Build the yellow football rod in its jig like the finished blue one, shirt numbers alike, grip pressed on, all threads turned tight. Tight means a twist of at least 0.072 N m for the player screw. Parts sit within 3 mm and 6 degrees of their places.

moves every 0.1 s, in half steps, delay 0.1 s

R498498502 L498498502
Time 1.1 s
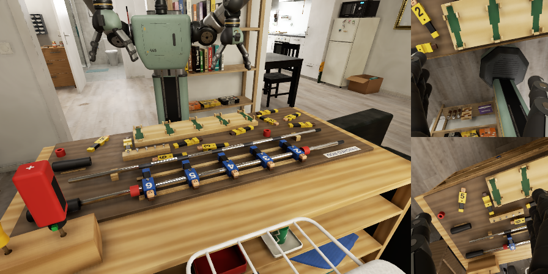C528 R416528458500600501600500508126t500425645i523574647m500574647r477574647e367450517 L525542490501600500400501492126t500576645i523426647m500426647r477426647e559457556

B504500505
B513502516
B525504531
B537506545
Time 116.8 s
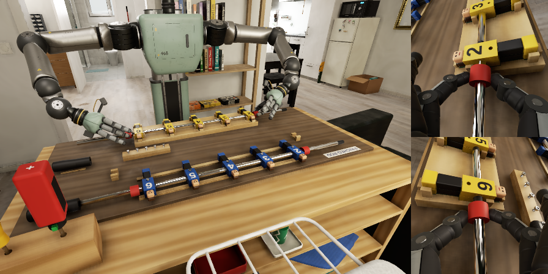C528 R423594434586550511533462413022t500478644i523578645m500518646r477578645e325519486 L558593483427549453468536588022t500522644i523422645m500482646r477413641e597521586

hold
Rt500504499m500493498 Lt500495499m500507498r500499500
Rt500499500m500499500 Lt500501500m500501500
Rm500501500 Lm500499500
hold
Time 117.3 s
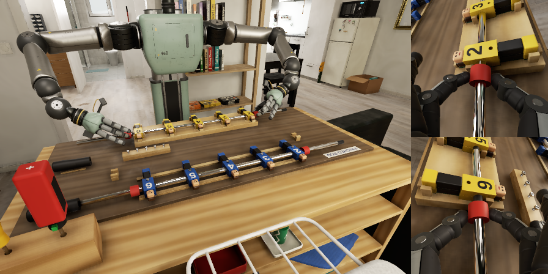C528 R423594434586550511533462413024t500477644i523578645m500519646r477578645e325519486 L558593483427549453468536588024t500523645i523422645m500481647r477413641e597521586

Rt500499500m500501500 Lt500500499m500499500
Lt500501500i500498499m500498500r500499500
Rt500495500i500502499m500505500r500502499 Lt500505500i500497499m500495500
R498496502t500492500i500512494m500510500r500513493 L500496502t500510500i500487493m500491500r500493495
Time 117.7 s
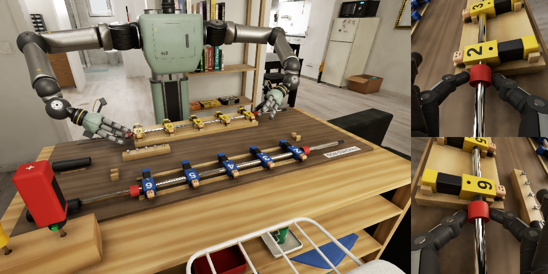C528 R423594434586550511533462413027t500476644i523578645m500520646r477578645e325519486 L558593483427549453468536588027t500524645i523421644m500479647r477411640e597521586

R488486503i500517491r500514492 L506486509t500509500i500483490m500492500r500491493
R479472505t500496500r500514492 L512474518t500504500i500484490r500492494
R482450512i500512491r500513491 L504450520i500488491
R494430520r500511492 L494430518i500493494r500496497
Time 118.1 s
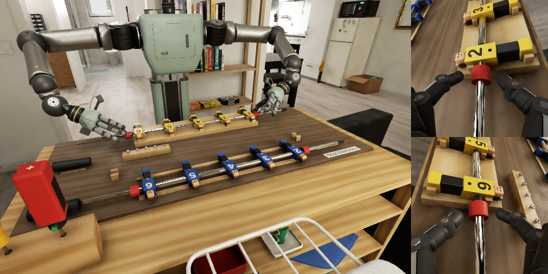C528 R420590434586550511532463413043t500469645i523595636m500529646r477593637e324518488 L559590485427549453468536588043t500532645i523404634m500471647r477406637e596520588

R499428515i500506495r500507494 L492428512i500495496m500499500r500496497
R499442506i500504496 L497442505r500496497
R500466502r500502498 L500466500r500496496
R500488500 L500488500r500496496
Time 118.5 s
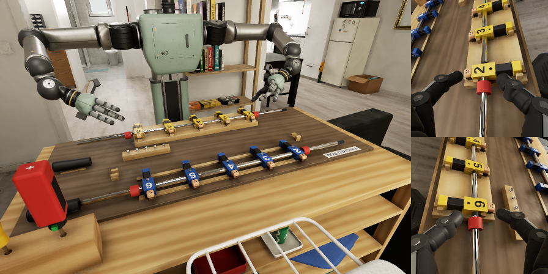C528 R420577436586550511533462413043t500469645i523601631m500530646r477601630e321516495 L558576486427549453468537587044t500532645i523397629m500470647r477402634e595516594

Ri500504496
Ri500504496 Lr500495495
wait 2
Rt500497501m500502501
Rt500487504m500513503
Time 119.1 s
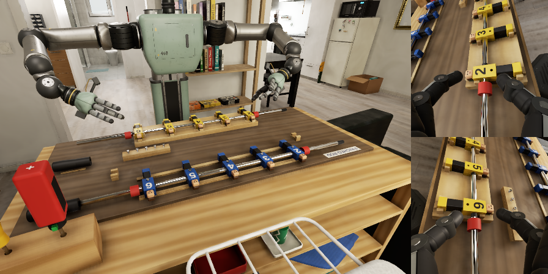C528 R420576436586550511533462413043t500469645i523598633m500530646r477602629e321516495 L558576487427549453468536588044t500532645i523397629m500470647r477402633e595516594

Rt500475504i500504496m500528503
Rt500465501i500502498m500537500
R500498502t500468498m500531497
hold
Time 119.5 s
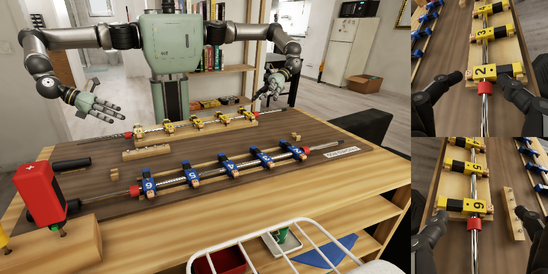C528 R420576436586550511533462413102t500442649i523597634m500562650r477602629e321516495 L558576486427549453468536588044t500532645i523397629m500470647r477402633e595516594

Rt500487497i500502498m500508498
hold
Rt500496498i500503497
Lt500502501i500501501m500498501r500496497
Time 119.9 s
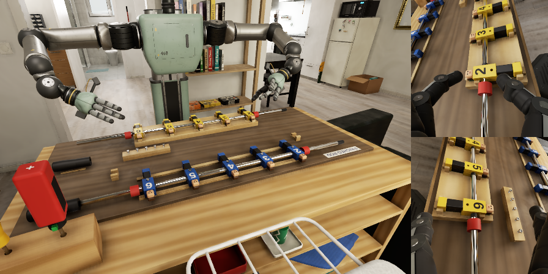C528 R420576436586550511533462413126t500425646i523595635m500574647r477602629e321516495 L558576486427549453468536588044t500532645i523397629m500470647r477402633e595516594

Ri500505496 Lt500513504i500508506m500487503r500503502
Lt500524505i500518513m500472503r500514509
Lt500534501i500523514m500467500r500522513
Ri500504496 Lt500531497i500521511m500470496r500520510
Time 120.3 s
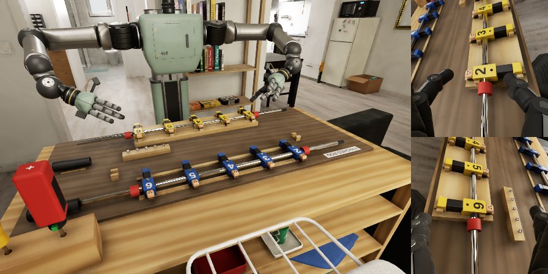C528 R420576436586550511533462413126t500425645i523598633m500574647r477602629e321516495 L558576486427549453468536588078t500547649i523409638m500451651r477410639e595516594

Ri500504496 Lt500521496m500481496
Lt500513497
Ri500503498 Lt500507498r500502501
hold
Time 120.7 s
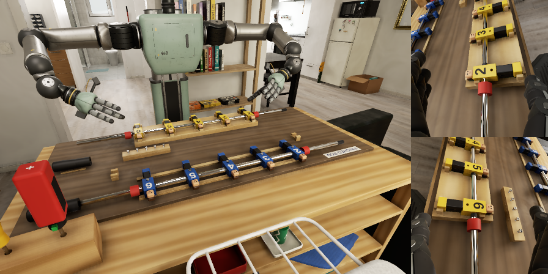C528 R420576436586550511533462413126t500424645i523599632m500574647r477602629e321516495 L558576486427549453468536588126t500573646i523426646m500427647r477426646e595516594

R504500499500498502500t500504500i500503497m500496500 L502498502494506493500t500498499i500504500m500504500r500505500
R515502493504494507500t500507500m500493500 L511498504484516483500t500494499i500508500m500508500r500508500
R527506486505490515500t500510500m500490500 L520498506471528470500t500491499i500510500m500510500r500510500
R541508480505486523500t500511500i500501499m500490500 L528498508462540457500t500490500i500510500m500510500r500510500
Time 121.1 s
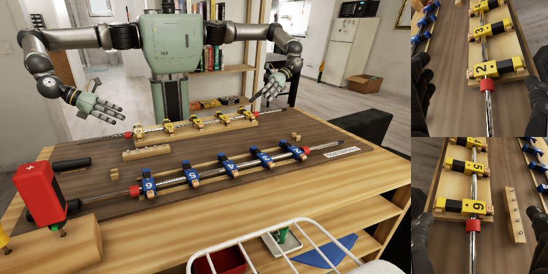C528 R422577435584553514537465414121t500430645i523602630m500568647r477602629e322516492 L560576487427552455479546586119t500570645i523432647m500433647r477433647e595516594

R550510478503480532500t500510500m500490500 L533498509456550451500t500491500i500510500m500510500r500510500
R558512475499478539500t500508500m500490500 L533496509455556449500t500492500i500510500m500510500r500511500
R560512474492476545500t500506500m500490500e596478388 L533496511455560449500t500494500i500511500m500511500r500511500
R558510477486478546500t500506499m500490499e603466401 L533496511458562450500t500494500i500511500m500511500r500511500
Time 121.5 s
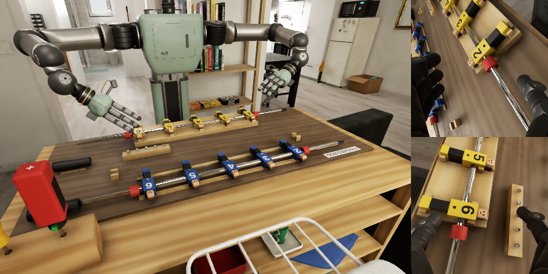C528 R433580430565571526556478420097t500441645i523602629m500556647r477602629e335516472 L567576489433564462530570565096t500560645i523445647m500446647r477445647e596516590

R554508477482480545500t500506499m500490499e606462414 L531496511462564451500t500493500i500512500m500511500r500511500
R553510482477482544500t500507500m500489495e609460428 L529496512464566451500t500492499i500512500m500511500r500512500
R551510482472482541500t500508500m500489491e610448442 L529496510467568452500t500491499i500512500m500512500r500512500
R549508483470482540500t500509499m500489487e613434454 L531496509469572452500t500490500i500512500m500512500r500512500
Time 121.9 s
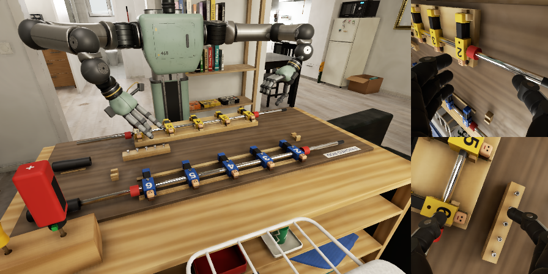C528 R444584425533592521573489433077t500447645i523602629m500542644r477602629e357508454 L575576491444578472576562519076t500552645i523459647m500459647r477459647e597516584

R540506485471486535500t500509496m500490488e602438469 L527498508476566458500t500490500i500511500m500512500r500512500
R532506489474490529500t500509493m500490493e592444481 L522496507482558465500t500490500i500511500m500511500r500511500e505480468
R525508492476492522500t500508490m500490497e577460489 L516496509485550471500t500490500i500505500m500505500r500505500e501470479
R523506495478492519500t500509488m500490499e572470492 L516494507487548470500t500490500i500505500m500504500r500504500e500464484
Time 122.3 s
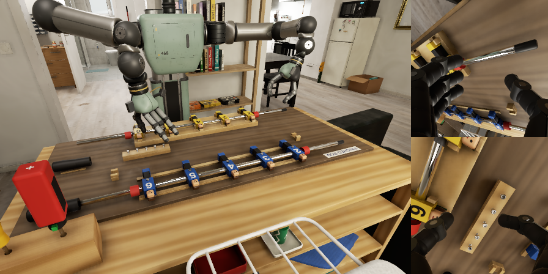C528 R452586421508600504581496442053t500458641i523602629m500529631r477602629e378495446 L581576493457588481588537471052t500542645i523472647m500472647r477473647e598514578

R523506495478492519500t500509490m500489500e577468495 L518496506489552470500t500489500e497460478
R523506493476492520500t500509494m500495500e578470499 L520496506491554469500t500495500i500501500m500501500r500501500e497460476
R523506493475492518500t500507498m500496500e572482500 L522498507493558469500t500497499i500503499m500503499r500503499e497460476
R521510495475492518500t500506500e572492500 L525498509496568466500t500498500i500501500m500501500r500501500e496454472
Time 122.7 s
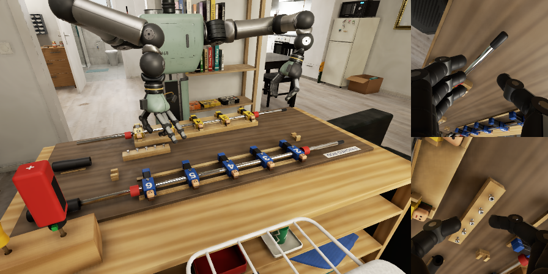C528 R457587418494599487585498447031t500470629i523602629m500519631r477602629e394488445 L586576494471595488575515436040t500533645i523475647m500475647r477475647e598506575

R517510494480494513500t500506501 L523498509498568466500t500495500e493456471
R515514495489496507500t500507500m500499500 L518500508502558471500i500499500m500499500r500499500e494466475
R509516496495498503500 L514504507502540481500t500499500i500501500m500501500r500501500e496478482
R504512499t500505500 L511512504502520491500t500496499i500502500m500502500r500502500e499494488
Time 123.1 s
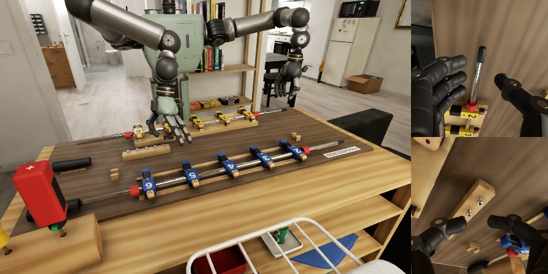C528 R461590417486596475587500451023t500476629i523602629m500517631r477602629e406487446 L591576496490599496540501408035t500529645i523475646m500475647r477475646e597497571

R498508502t500504500 L507512503t500498500i500499500m500499500r500499500e501502494
Rt500500499m500498499 L500506502500502498500i500499500m500499500r500499500
Rt500502498i500497503m500495498r500497502
Rt500502500i500501500m500501500r500501500
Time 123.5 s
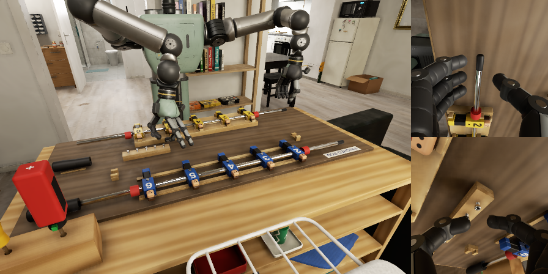C528 R461592416486596474587500451018t500480629i523602629m500516630r477602629e408488445 L593579496492600497534500406034t500527645i523475646m500475647r477475646e597497570

R498498500t500502499i500499501m500498499r500500501
Rt500501501i500501499m500502501r500502499
hold
Rm500502501
L496496501
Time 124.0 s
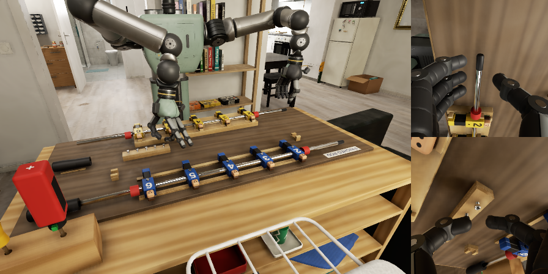C528 R461592416486596474587500451017t500481629i523601631m500516630r477602629e408488445 L593579496492600497535500406034t500527645i523475646m500475647r477475646e597497570

hold
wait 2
R496508501
R496518501
R496524501
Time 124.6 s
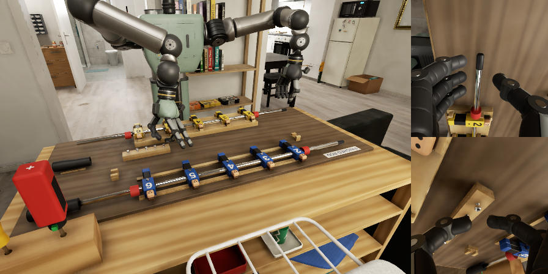C528 R461593416486596474587500451017t500481629i523601631m500516631r477602629e408489445 L592579496492600497535500406034t500527645i523475646m500475647r477475646e597497570

R498524500500500500500
R498518500
R498510502
R497504503
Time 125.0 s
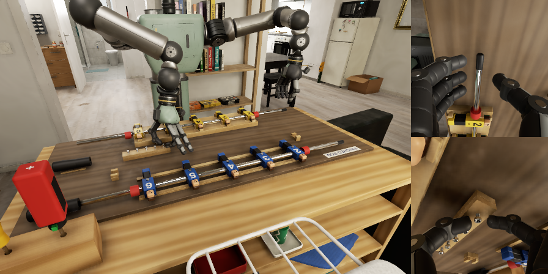C528 R461598416486596474587500451017t500481629i523601631m500516631r477602629e409492444 L592579496492600497535500406034t500527645i523475646m500475647r477475646e597497570

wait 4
R496500501
hold
hold
hold
R498500500t500504500m500497500
R500500500t500505500m500495500
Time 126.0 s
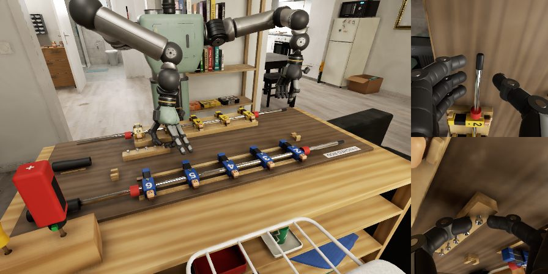C528 R461598416486596474587500451017t500482629i523601631m500516631r477602629e408492444 L592579496492600497535500406034t500527645i523475646m500475647r477475646e597497570

Rm500495500
R498500500t500504500m500495500
Rt500498500m500495500
Rm500495500
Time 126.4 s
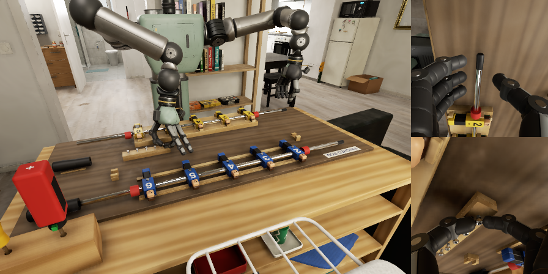C528 R461598416486596474587500451007t500486629i523601631m500511631r477602629e409493444 L592578496492600497535500406034t500527645i523475646m500475647r477475646e597497570

Rt500500499i500501499m500498498r500499500
Rt500502499i500499501r500497503
R496494501t500504499i500497502m500498498r500495504
R498484500i500497503m500498500r500494505
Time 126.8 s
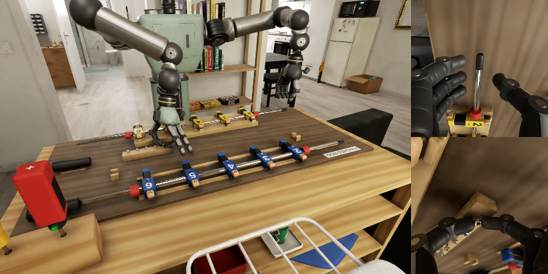C528 R461598416486596475587500451006t500485628i523600632m500509630r477601631e409493444 L592579496492600497535500406034t500527645i523475646m500475647r477475646e597497570

R498464502r500494504
R504450507500496500500i500496503r500495504e502468510
R536452531500470500500m500497498r500496503e517464512
R569464560500444500500m500496498r500497502e527470512
